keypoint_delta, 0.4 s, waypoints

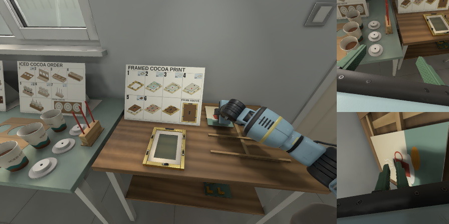R 284 436 590, 11 64 76, -9 77 -64, 14. L -422 234 109, 22 56 80, 91 18 -38, 110. Base. Camera 472, 0 58 81, 100 0 0

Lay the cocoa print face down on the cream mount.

R503482451499485509499494506 L500500500 B500500500
